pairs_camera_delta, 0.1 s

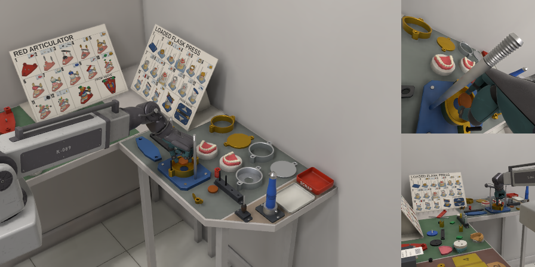R -57 88 1843, 1 82 57, 100 -1 0, 12, tips 15 23 122, 15 68 123, 7 33 70, -8 29 64, -17 31 57. Base. Camera 2029, -1 -82 -57

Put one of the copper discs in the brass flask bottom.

position x=+2 y=+14 z=+10 rotation rx=-0.5 ry=+0.0 rz=-0.1 grip=-12 thumb thumb_x=+1 thumb_y=+13 thumb_z=-3 index index_x=+1 index_y=-12 index_z=-2 middle middle_x=+0 middle_y=+0 middle_z=+1 ring ring_x=+0 ring_y=+0 ring_z=-1 little little_x=+1 little_y=+0 little_z=+1
